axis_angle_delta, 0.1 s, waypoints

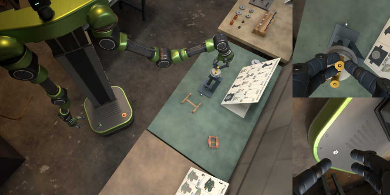R 100 -252 403, -4 54 -84, -72 57 40, 29, tips 0 -24 145, 12 23 147, -12 23 146. L 377 852 1023, 0 0 -100, 68 74 0, 7, tips 0 13 145, 12 -11 146, -12 -12 146. Base. Camera 788 141 2042, -37 15 -92, 41 91 -2

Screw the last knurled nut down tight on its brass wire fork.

right position: 0.0 0.0 0.0; rotation: 0.81 -0.17 0.57 0.2; gripper: 2.9; index: 0.0 0.0 0.0; middle: 0.0 0.0 0.0
left position: 0.1 0.0 -0.1; rotation: 0.03 -0.03 -1.00 24.2; gripper: 0.0; thumb: 0.0 -0.8 -0.3; index: 0.0 0.6 -0.2; middle: 0.0 0.5 -0.1
base: 0.0 0.0 0.0
